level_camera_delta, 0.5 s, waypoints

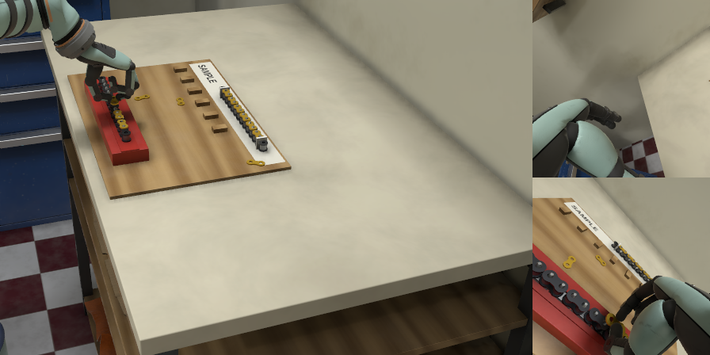R -224 543 1070, 0 100 0, 96 0 27, 0, tips 15 29 91, 16 46 92, 6 37 56. L -416 251 1427, 0 100 0, -73 0 -69, 81, tips 13 10 103, 18 -89 104, 3 -90 105. Camera 1426, 2 54 84, 100 -4 0

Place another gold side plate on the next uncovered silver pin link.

R500503500500500500501t500504498i501496498m500500501 L500500500500500500500
